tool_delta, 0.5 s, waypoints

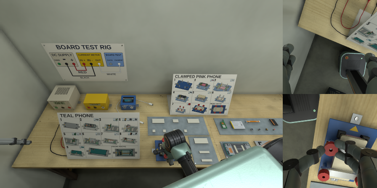R 139 777 218, 0 100 0, -27 0 96, 16, tips 0 -17 145, 12 16 146, -12 17 147. L -523 524 173, -6 98 17, 94 0 34, 126, tips 0 75 145, 12 -74 147, -12 -74 147. Base. Head -20 49. Camera 833, 0 76 65, 100 0 0

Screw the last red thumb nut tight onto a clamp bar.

R502501500500501632485t500522489i500483493m500481492 L500500500 B500500500 E501500
